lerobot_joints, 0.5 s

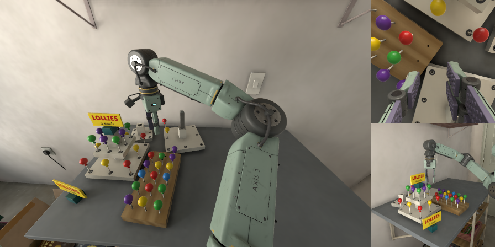R joints 10 115 -70 92 -63 107 -49, 576 316 179, 1 0 -100, 65 76 1, 34. Torso joints 581. Base. Camera 238 35 471, 77 33 -54, 39 -92 0
{"j1.pos": 10.1, "j2.pos": 115.4, "j3.pos": -70.0, "j4.pos": 92.2, "j5.pos": -63.3, "j6.pos": 107.1, "j7.pos": -49.2, "grip.pos": 28, "t1.pos": 581.0, "forward.pos": 0.0, "left.pos": 0.0, "turn_left.pos": 0.0}

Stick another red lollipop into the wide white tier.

{"j1.pos": 13.1, "j2.pos": 113.3, "j3.pos": -69.3, "j4.pos": 107.2, "j5.pos": -61.2, "j6.pos": 101.5, "j7.pos": -38.4, "grip.pos": 28, "t1.pos": 581.0, "forward.pos": -0.2, "left.pos": 0.0, "turn_left.pos": 0.0}
